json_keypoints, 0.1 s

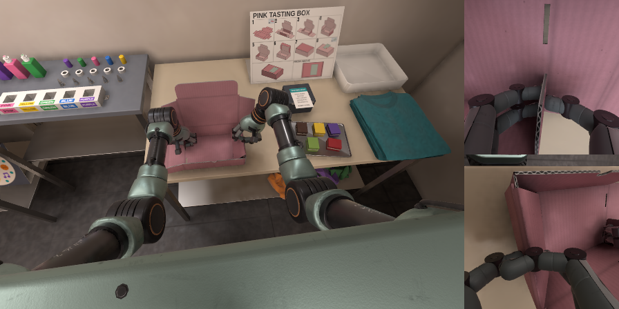R 557 -89 59, 2 43 -90, 10 90 43, 2, tips 0 -28 127, 12 -24 97, -12 6 148. L 602 120 14, 22 -12 -97, 4 99 -11, 0, tips 0 10 129, 12 -5 131, -12 -5 132. Base. Camera 114 -8 747, 49 -6 -87, -13 -99 0
{"right": {"points": [555.3, -141.1, 167.7, 556.2, -99.3, 54.6, 558.5, -79.3, 64.3], "thumb": [0.0, -28.2, 126.8], "index": [11.5, -23.6, 96.5], "middle": [-11.5, 5.9, 148.4]}, "left": {"points": [575.4, 134.6, 130.4, 602.4, 130.1, 13.1, 601.7, 110.3, 15.4], "thumb": [0.0, 10.2, 128.9], "index": [11.5, -4.9, 130.9], "middle": [-11.5, -5.3, 131.8]}, "base": [0.0, 0.0, 0.000]}

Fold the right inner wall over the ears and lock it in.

{"right": {"points": [554.7, -137.2, 153.4, 555.1, -98.3, 39.4, 557.2, -80.1, 47.4], "thumb": [0.0, -25.6, 126.6], "index": [11.5, -26.3, 97.8], "middle": [-12.5, 3.7, 147.7]}, "left": {"points": [576.5, 134.7, 129.1, 603.5, 130.0, 11.8, 602.7, 110.2, 14.2], "thumb": [0.0, 0.2, 122.0], "index": [11.5, 1.2, 127.9], "middle": [-11.5, 3.7, 125.9]}, "base": [0.0, 0.1, 0.000]}
